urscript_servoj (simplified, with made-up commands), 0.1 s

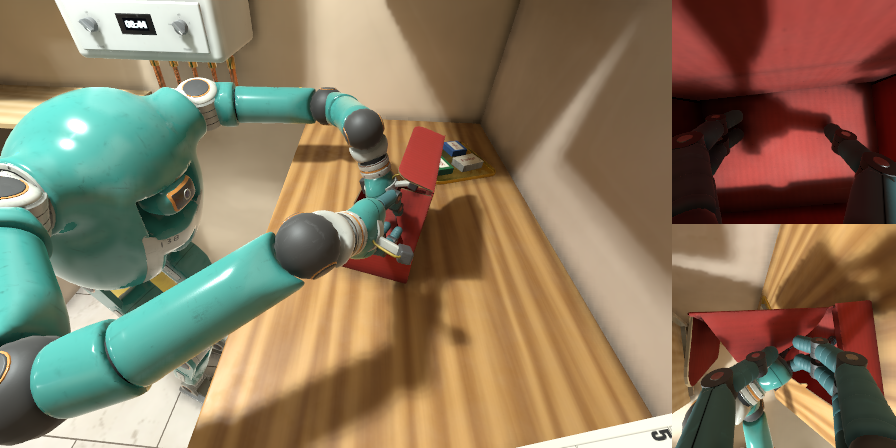R joints 101 56 -53 85 -67 46 -30, 638 11 139, 28 85 -44, -12 -42 -90, 16, tips 0 -15 145, 12 18 147, -12 18 147. L joints 104 50 -56 90 69 -92 141, 633 115 22, 37 -1 -93, -13 -99 -4, 90, tips 0 54 146, 12 -53 147, -12 -54 147. Torso joints 388. Base. Camera 684 -408 492, -25 70 -66, 94 35 1
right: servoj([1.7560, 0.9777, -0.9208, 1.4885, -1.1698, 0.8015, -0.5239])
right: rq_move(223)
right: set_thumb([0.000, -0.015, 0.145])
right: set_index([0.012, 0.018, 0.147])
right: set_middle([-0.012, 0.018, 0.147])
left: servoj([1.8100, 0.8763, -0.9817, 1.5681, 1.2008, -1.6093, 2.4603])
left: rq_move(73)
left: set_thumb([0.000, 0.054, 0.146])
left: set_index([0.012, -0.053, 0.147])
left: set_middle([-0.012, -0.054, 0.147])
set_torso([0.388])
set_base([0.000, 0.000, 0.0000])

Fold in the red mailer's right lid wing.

right: servoj([1.8252, 0.8751, -0.9409, 1.3659, -1.1858, 0.8227, -0.5256])
right: rq_move(237)
right: set_thumb([0.000, -0.012, 0.146])
right: set_index([0.012, 0.013, 0.147])
right: set_middle([-0.012, 0.012, 0.147])
left: servoj([1.7998, 0.8700, -0.9952, 1.5632, 1.1938, -1.6053, 2.4592])
left: rq_move(102)
left: set_thumb([0.000, 0.052, 0.146])
left: set_middle([-0.012, -0.047, 0.148])
set_base([0.000, 0.000, 0.0002])
